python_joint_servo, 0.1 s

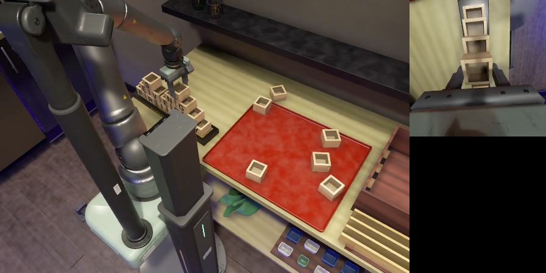R joints 13 23 -61 127 29 44 93, 200 -346 963, 0 0 -100, 9 100 0, 56. Torso joints 525. Base. Camera -509 296 1795, 44 -47 -76, -78 -62 -7
arm.servo_j([0.222, 0.399, -1.057, 2.223, 0.504, 0.776, 1.615])
arm.gripper.move(0.056)
torso.move(0.525)
base.move(0.000, 0.000, 0.000)

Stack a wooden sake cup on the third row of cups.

arm.servo_j([0.229, 0.404, -1.049, 2.226, 0.513, 0.769, 1.608])
arm.gripper.move(0.074)
